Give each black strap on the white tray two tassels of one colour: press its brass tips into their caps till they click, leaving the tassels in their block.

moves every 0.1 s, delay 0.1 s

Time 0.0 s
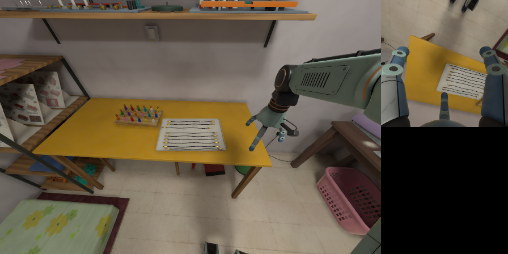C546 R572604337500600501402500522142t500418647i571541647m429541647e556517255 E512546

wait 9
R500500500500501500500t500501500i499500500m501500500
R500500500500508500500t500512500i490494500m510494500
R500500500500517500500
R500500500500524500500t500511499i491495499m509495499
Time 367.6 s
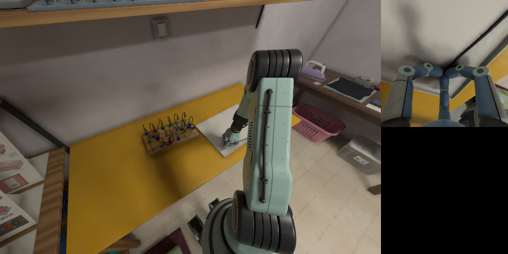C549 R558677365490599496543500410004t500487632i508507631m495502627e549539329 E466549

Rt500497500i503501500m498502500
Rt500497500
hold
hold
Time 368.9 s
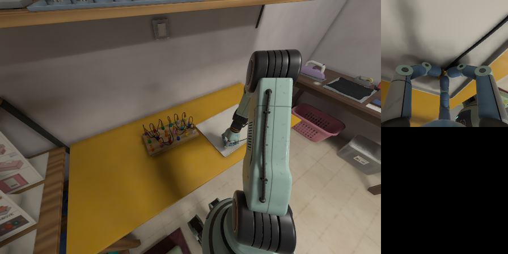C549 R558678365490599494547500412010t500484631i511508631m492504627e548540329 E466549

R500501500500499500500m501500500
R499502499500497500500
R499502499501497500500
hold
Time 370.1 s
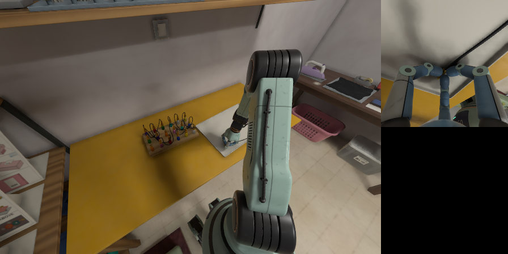C549 R558677365489599495551501414005t500487633i510507634m494504628e549539329 E466549

Rm499500505
Rm500500505
hold
R500503500m500501505
Rm500501505
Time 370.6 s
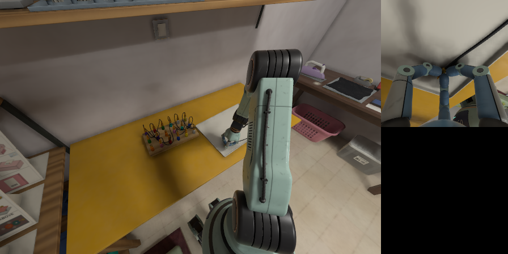C549 R558677365489599495551501414005t500485633i511506633m496501628e549539329 E466549

R500503501t500504497i494497496m499501502
Rt500505497m499501502
R500502501i494496496m500501502
R500502500i494495495m501500501
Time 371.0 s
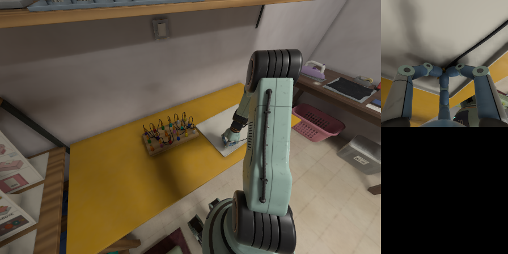C549 R558677365489599495551501414003t500487632i510507633m497501627e548539329 E466549

Rt500505498i493494495
Ri493494494m502500500
hold
Rt500506497i491493493m503499500
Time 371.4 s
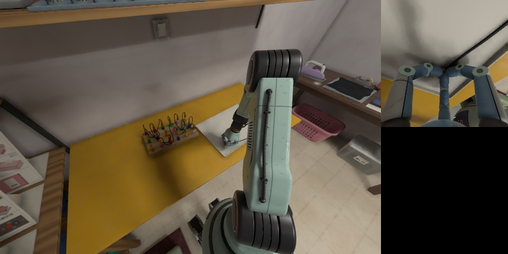C549 R558677365489599495551501414002t500487632i510507633m498501627e549539329 E466549

Rt500507496i491492492m504498499
hold
R500500500t500506496i491493493
Rt500502499i497497498m501500500
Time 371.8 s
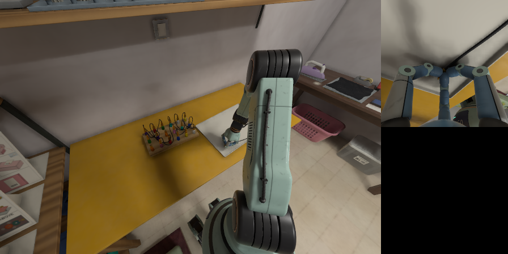C549 R558677365489599494551501414001t500487632i509507633m499500627e548539329 E466549

Rt500499500i501500500m499501500
Rt500497500i503502500m497502500
Rt500491501i508504500m487508503
Rt500493500i508503499m486508504
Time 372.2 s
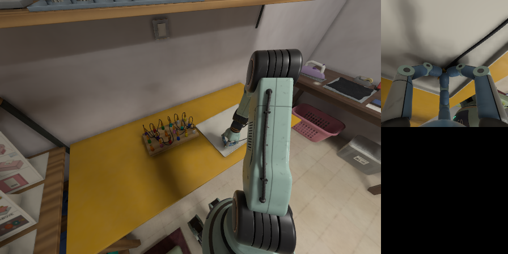C549 R558677365489599494550501414009t500483633i512509633m495502627e549539329 E466549

Rm486508505
Rm489507505
Ri501500500m490506505
Rm496502502
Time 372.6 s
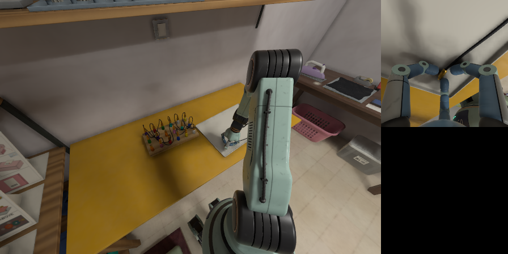C549 R558677365489599494550501414027t500479632i518511632m481511633e549539329 E466549

Rm501500500
R500501500m503498499
hold
R500500500
R500498500
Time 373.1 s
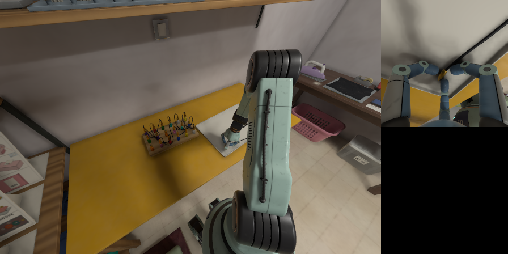C549 R558677365489599494550501414026t500479632i518511632m481511633e549539329 E466549

R500496500500499499500
R501493500500498499500
R501492501
R501492501
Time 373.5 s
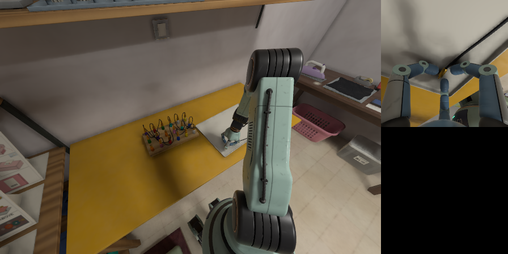C549 R558676365490599494552500414026t500479632i518510632m482510633e548538328 E466549

R500495500
hold
hold
hold
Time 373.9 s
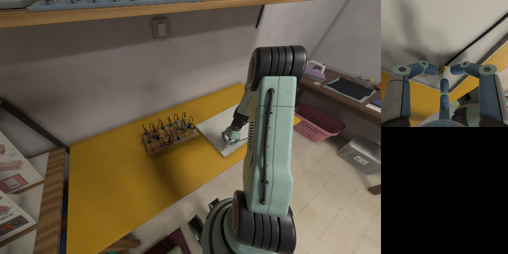C549 R558673365490599494552500415026t500479632i518510632m482510633e548537327 E466549

R499503499i499500500m501500500
R499506497t500504498i495497497m505497497
R499508498t500504500i496498500m504498500
R500509499t500503499i496497498m505497498
R500507500t500507496i490494494m510494494
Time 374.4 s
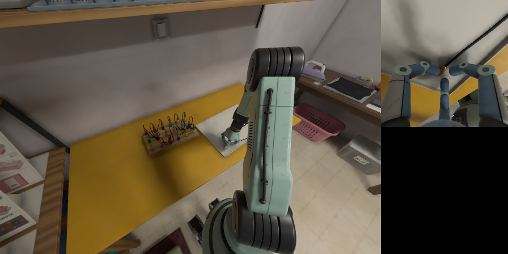C549 R558676364490599494552500415019t500482631i515509631m485509631e548538328 E466549

R500505500t500501499i498499499m502499499
Rt500505498i494497497m506496497
Rt500499502i502501503m497501503
Rt500501500i499499500m500498501
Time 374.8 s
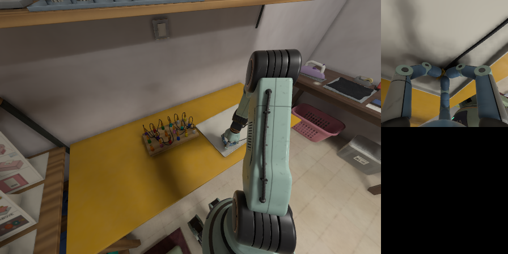C549 R558678364490599494552500415010t500485630i510506629m491506629e548539329 E466549

Rt500502499i498498499m500498500
Rt500500499i500499500m500499500
Rt500500501i500500501m500500501
Rt500501501
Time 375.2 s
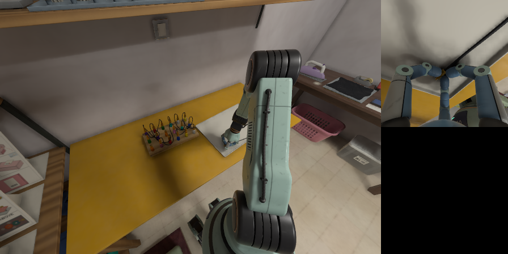C549 R558678364490599494552500415010t500485631i510506630m490506630e548539329 E466549

R500501500t500504499i496498498m504497498
R500502500t500506497i493496495m507495495
R500503500t500504498i496497498m505497497
R500503500i496497497m504496497
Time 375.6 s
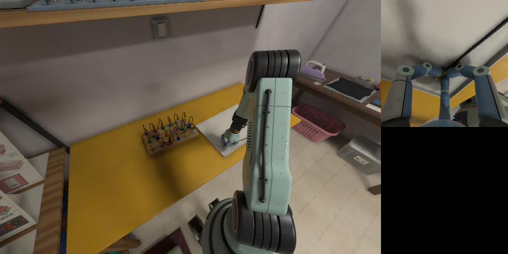C549 R558678364490599494552500415007t500486631i509506630m492506630e548540330 E466549

Rt500505499i496496498m504496497
Rt500505498i495496497
Rt500506498i494495497m505495496
R500503500i494495496m506495495
Rt500507497i493494495m506494494
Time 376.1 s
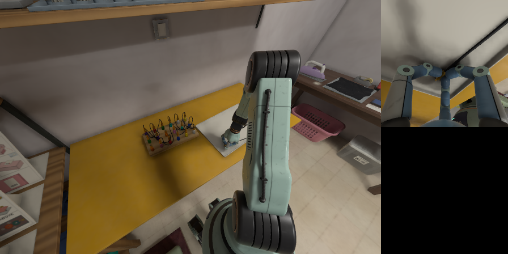C549 R558678364490599494552500415006t500486631i508506630m493506630e548540330 E466549

hold
Rt500508496i492493494m507493493
hold
R500500500i491493493m508493492
R498493499t500509496i490492493m509492492
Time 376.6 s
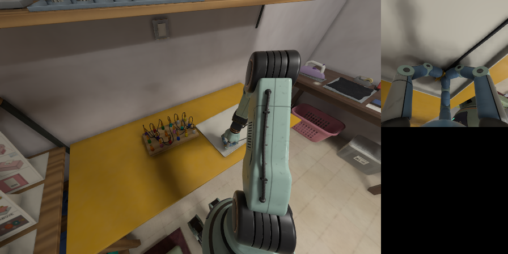C549 R558678364491599494552500415005t500487631i508506630m494506630e548540330 E466549

R495484497t500510495i489492492m510492491
R490475494501498500500t500511494i488491490m511491490
R484468491502497500500i487490489m512490488
R475463486503495500500t500512493i486490488
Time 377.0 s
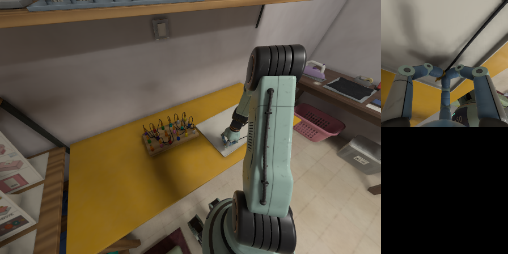C549 R555672363490599495553501415005t500487631i507507631m495506631e546535325 E466549

R467461482504493500500m513489487
R463461480505491501500
R460462478505489501500t500513492i485489487
R458464477506488502500
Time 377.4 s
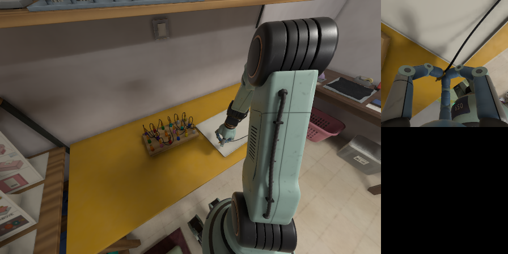C549 R540653355491600502563507423004t500488631i507507631m495506631e535518302 E466549

R457466476506487502500
R456468475506486503500
R455469474507485503500
R455472473508484504500
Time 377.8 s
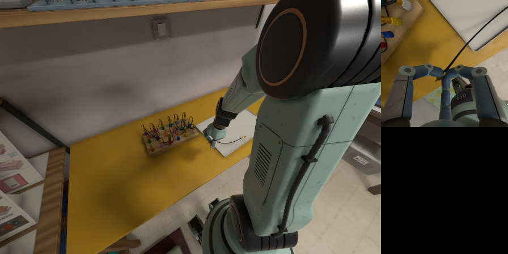C549 R523640346488599509575515436004t500488631i507507631m495506632e532511285 E466549

R455474472508482505500
R452475474507481505500
R449478478507480505500
R448481480507480506500
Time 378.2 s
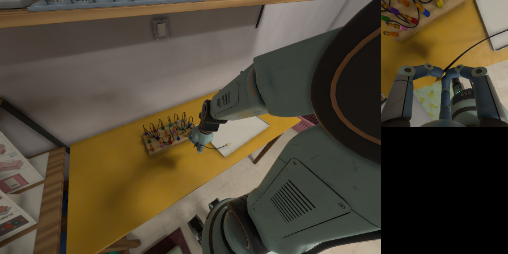C549 R502628334480596517588525460004t500488631i507507631m495506632e536508264 E466549

R447482477507479507500
R448484473507478507500
R448487471507478507500
R450489471508479507500
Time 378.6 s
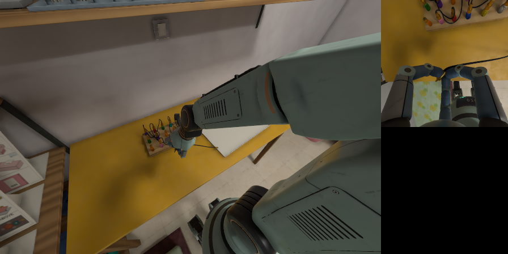C549 R480620324467592520593535492004t500488631i507507631m495506632e542507259 E466549

R453490473508480508500
R459493488511484507500
R466498509515489507500
R476504531519494506500
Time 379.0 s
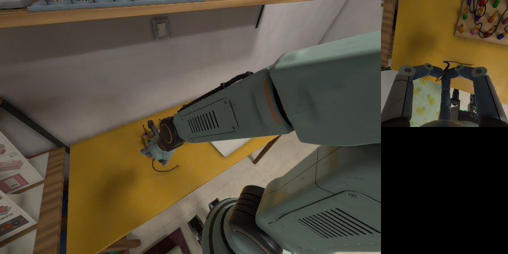C549 R458616316452585523587542526004t500488631i507507631m495506632e542508264 E466549

R487508548522499504500
R493510555524501503500
R495512558526500503500
R498513558529499501500
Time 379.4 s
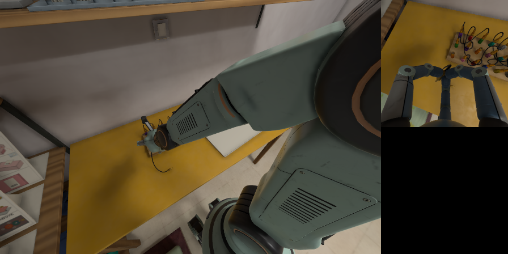C549 R452619337447571547584535542004t500488631i507507631m495506632e528510275 E466549

R501513555531499500500
R505515550532499499500
R509516543531499499500
R510518541530499499500
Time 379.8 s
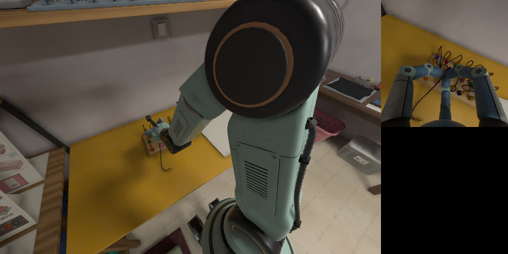C549 R453624357446548569583516554004t500488631i507507631m495506632e516516288 E466549

R508520542529500499500
R505523539524501499500
R504524532518501500500
R503523523511501500500
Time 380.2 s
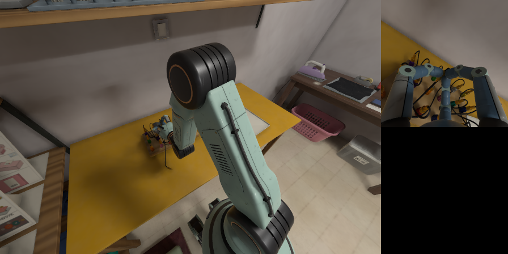C549 R456631375446519582583492556004t500488631i507507631m495506632e501534310 E466549

R502521514505501500500
R501515506
R501506502
hold
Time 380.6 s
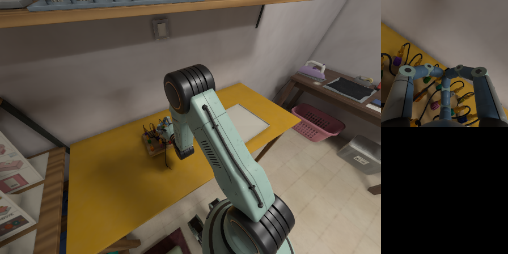C549 R457639382447510584583486554004t500488631i507507631m495506632e497546321 E466549

hold
hold
hold
hold
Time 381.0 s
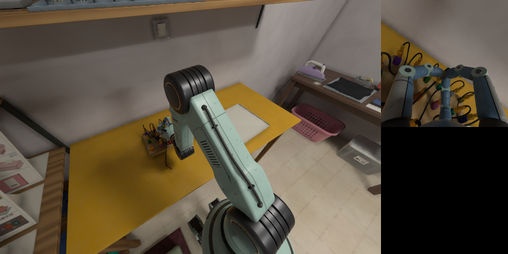C549 R457639382447510584583486554004t500488631i507507632m495506632e497547321 E466549

hold
R500506501503500504500
R500513501506500507500
R500518501504500505500
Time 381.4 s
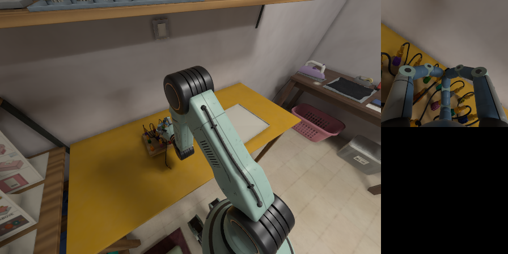C549 R457641382447506585584488553004t500488631i507507632m495506632e494553325 E466549

R501519500
R501516499
R500511499
hold
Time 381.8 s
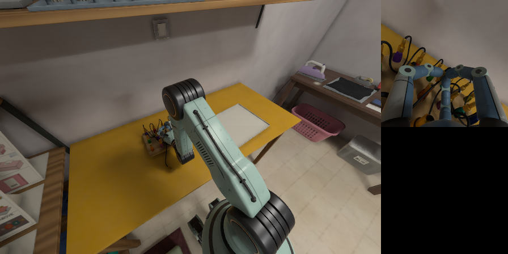C549 R458648382447502585584489553004t500488631i507507632m495506632e492559328 E466549

R500502500
hold
hold
hold
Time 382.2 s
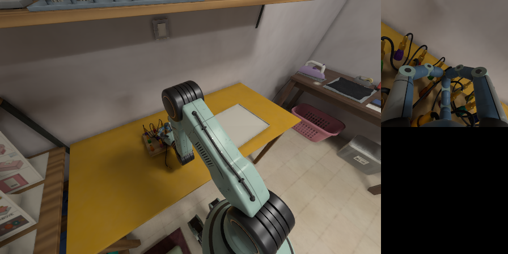C549 R458649382447502585584489553004t500488631i507507632m495506632e492561328 E466549

hold
hold
R499502501
R498503501
